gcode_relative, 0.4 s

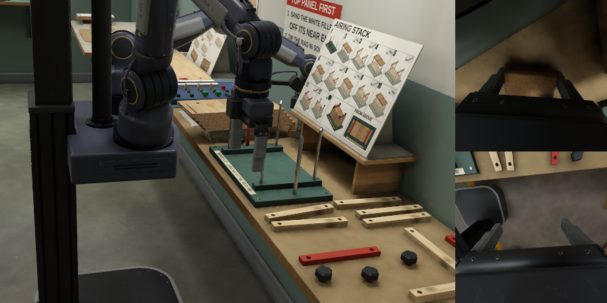R 183 -568 215, 0 0 -100, 0 -100 0, 110. L 645 79 18, 0 1 -100, -54 -84 0, 89. Base. Camera -208 -1500 606, 33 87 -36, 94 -32 8

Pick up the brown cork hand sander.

T2 G91 G1 X5.0 Y4.0 Z0.3 A-0.3 B-0.3 C22.4 S79.4
